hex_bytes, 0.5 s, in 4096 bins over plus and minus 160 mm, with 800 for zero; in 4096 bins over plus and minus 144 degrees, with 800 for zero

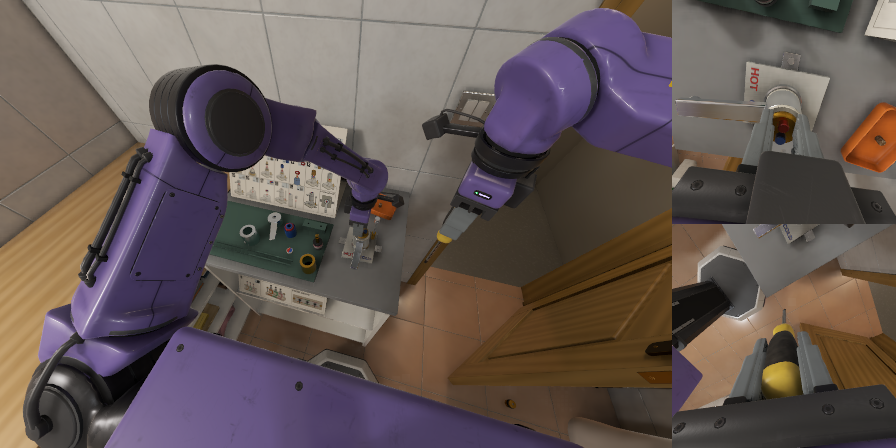R 194 296 215, 0 100 0, 55 0 83, 30. L 69 558 382, 0 100 0, 26 0 97, 24. Base. Head 14 54. Camera 654, 0 81 58, 100 0 0

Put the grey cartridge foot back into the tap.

800800800800800800C898A07C76B6800800800BF1800800800800800
